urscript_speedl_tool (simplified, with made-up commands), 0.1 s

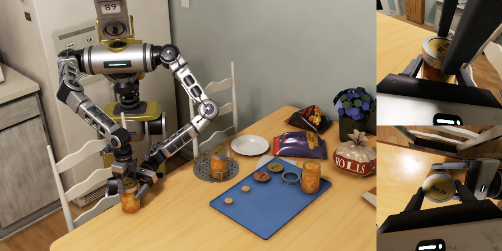R -294 1026 1359, 0 100 0, 39 0 92, 75. L -295 1072 1356, -51 26 -82, -85 0 53, 75. Base. Camera 1148, -3 50 87, 100 6 0

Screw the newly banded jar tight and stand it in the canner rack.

right: speedl(in_tool([0.002, 0.003, 0.001, 0.02, -0.02, 0.02]), a=5)
right: rq_move(48)
left: speedl(in_tool([0.000, 0.000, 0.000, 0.00, 0.00, 0.00]), a=5)
left: rq_move(100)
set_base([0.000, 0.000, 0.00])
